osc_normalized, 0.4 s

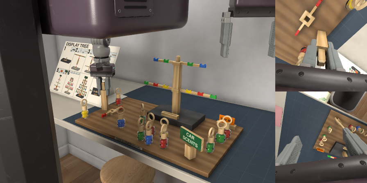R 275 -276 341, 0 0 -100, -56 83 0, 94. L 384 316 96, 0 0 -100, -48 88 0, 23. Base. Camera -295 -415 432, 74 59 -32, 62 -78 -1

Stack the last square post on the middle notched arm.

[0.000, 0.000, 0.000, 0.000, 0.000, 0.000, -1.00, 0.004, -0.004, 0.074, -0.004, -0.004, -0.014, 0.99, 0.000, 0.000, 0.000]
